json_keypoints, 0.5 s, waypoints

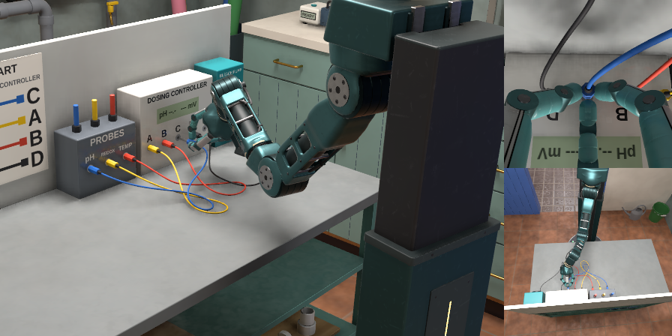R 703 -78 81, 74 16 -65, 13 92 38, 11, tips 0 -15 151, 14 8 152, -9 5 150. Base. Camera -918 1075 849, 71 -59 -39, -62 -78 4
{"arm": {"points": [613.6, -97.0, 159.2, 700.8, -92.0, 75.5, 704.9, -63.7, 87.1], "thumb": [0.0, -15.1, 151.3], "index": [13.8, 8.0, 152.0], "middle": [-8.7, 5.0, 150.1]}, "base": [0.0, 0.0, 0.000]}

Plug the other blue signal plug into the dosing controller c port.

{"arm": {"points": [629.0, -94.2, 161.4, 715.8, -84.1, 78.7, 718.6, -65.7, 86.2], "thumb": [0.0, -11.2, 150.1], "index": [10.8, 4.0, 150.0], "middle": [-8.2, 4.8, 149.6]}, "base": [0.1, 0.0, 0.000]}
